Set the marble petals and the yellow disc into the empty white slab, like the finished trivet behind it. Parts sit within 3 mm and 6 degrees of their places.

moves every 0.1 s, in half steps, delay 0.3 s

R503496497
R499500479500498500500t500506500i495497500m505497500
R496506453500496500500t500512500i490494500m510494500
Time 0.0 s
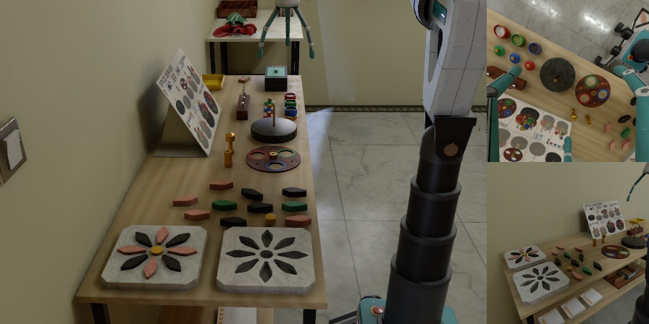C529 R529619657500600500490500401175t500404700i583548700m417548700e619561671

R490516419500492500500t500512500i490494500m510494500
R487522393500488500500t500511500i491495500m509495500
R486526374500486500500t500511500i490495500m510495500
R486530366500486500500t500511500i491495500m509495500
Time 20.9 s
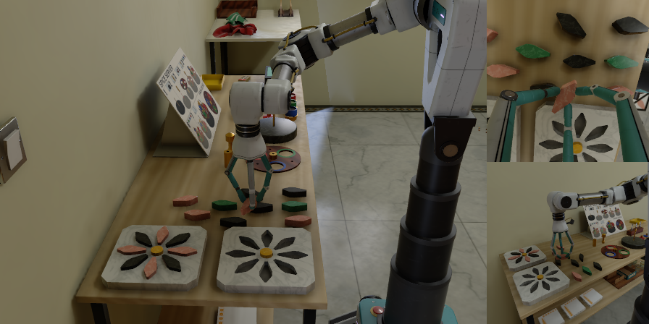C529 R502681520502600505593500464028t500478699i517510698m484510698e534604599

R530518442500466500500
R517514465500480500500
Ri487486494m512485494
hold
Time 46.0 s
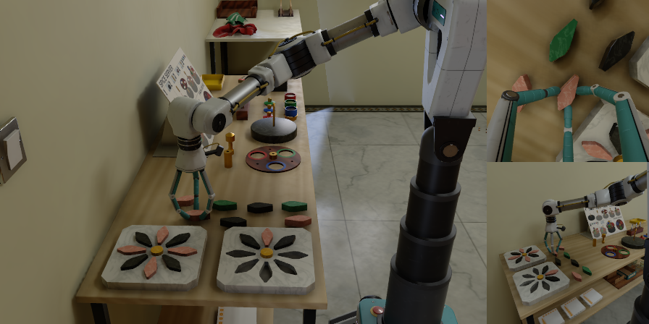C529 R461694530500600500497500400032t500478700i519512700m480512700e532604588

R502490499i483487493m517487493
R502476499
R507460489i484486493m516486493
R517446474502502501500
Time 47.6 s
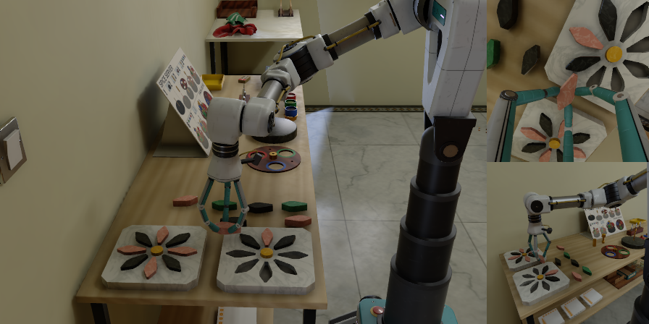C529 R486682493494600501492500400027t500478699i516510699m484510698e532607573

R509506488i486485494m514485494
hold
hold
hold
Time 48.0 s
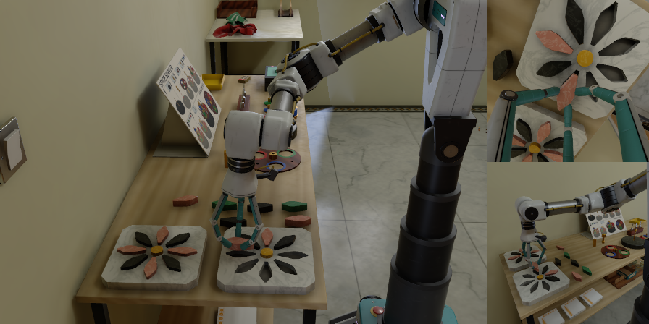C529 R491684485492600501490500400027t500478699i516510698m484510698e533609569

R501504498499504502500
R501512498499508502500
R500516500i487486494m513486495
R501516498500506500500
R502514499
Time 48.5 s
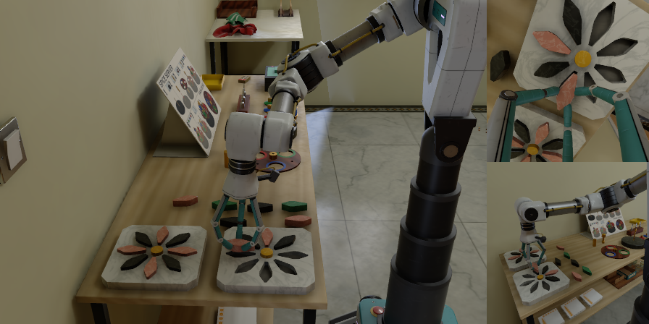C529 R491685484492600500489499401027t500477699i516509699m483509698e534610569

R507512498
R505510497501500498500
R502508499500500494500
R498508499499500489500i488485494m513486494
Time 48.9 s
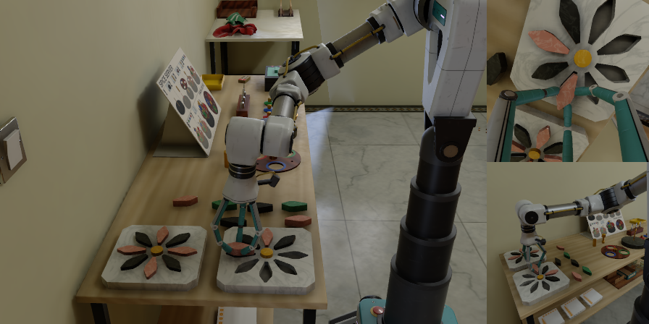C529 R491688485492600500486499401027t500477699i516509699m483509699e534611568

R496508499500500485500
R496506499
hold
hold
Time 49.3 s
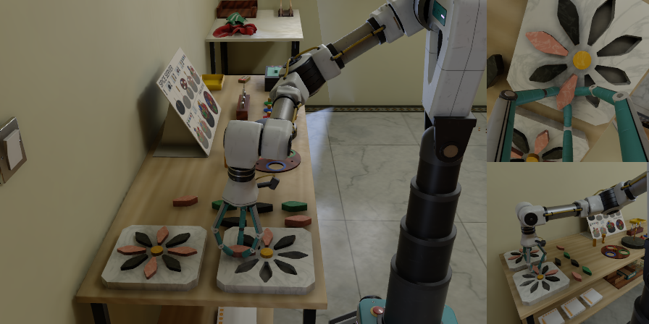C529 R492690484496600500486499401027t500477699i516509699m483509699e535611567

hold
Ri489485494m512485494
hold
Rt500509498i494493498m506493498
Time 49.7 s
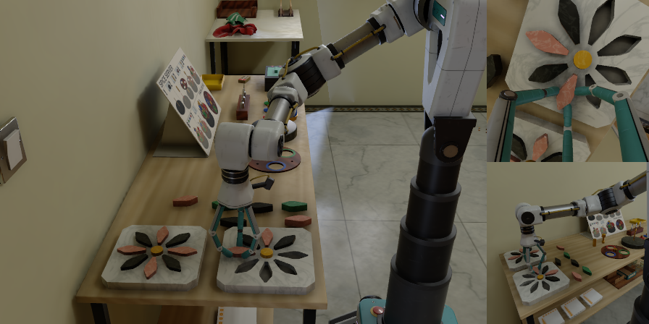C529 R491691485500600500486500401028t500477699i517508698m483509699e535611565

R502500499t500501500i500501500m500501500
Rt500499500i501501500m499501500
Rt500499500i501501500m499501500
Rt500498500i502500500m498500500
Rt500497500i502501500m497501500
R502492499t500495500i507503500m494503500
R502478499t500494500i507504500e493486504
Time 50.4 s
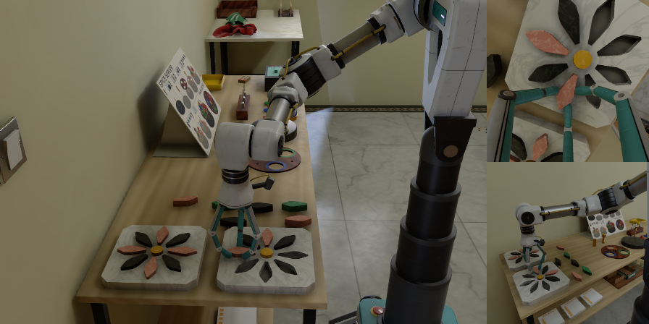C529 R491691484500600500486500401032t500475699i518510699m482511699e535611565

R500462508t500497500i504503500
R500452525500498500500t500501500
R498454555500496500500
R493462587500494500500t500502500
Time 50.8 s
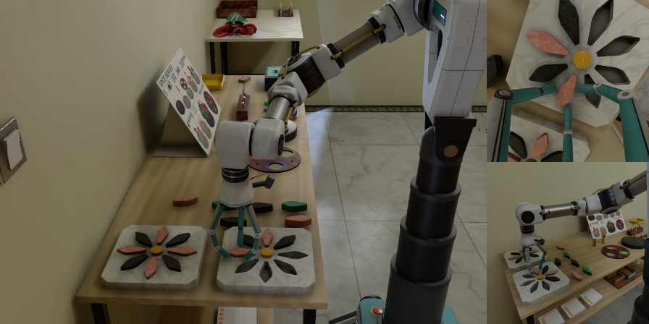C529 R491688485499600500486500401045t500469699i525514699m476514699e534609566

R492478610500492500500
R492492624501490498500
R492504622501490498500
R494514616501492498500
